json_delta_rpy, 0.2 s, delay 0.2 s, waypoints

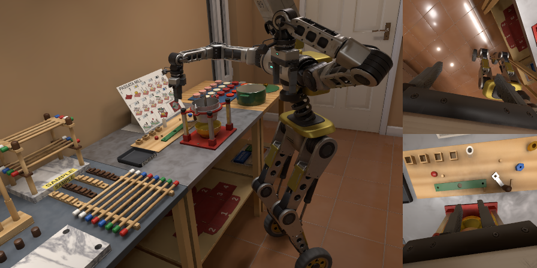R 491 -349 198, 7 -5 -100, -63 -77 -1, 32. L 240 299 391, 0 0 -100, -8 -100 0, 110. Base. Camera 762 1197 709, -21 -88 -43, -95 28 -10

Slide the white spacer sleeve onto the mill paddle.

{"right": {"position": {"x": 62.7, "y": -70.5, "z": -50.0}, "rotation": {"roll": -1.2, "pitch": -1.4, "yaw": 2.0}, "grip": 0.33}, "left": {"position": {"x": -0.1, "y": -0.2, "z": -0.2}}}
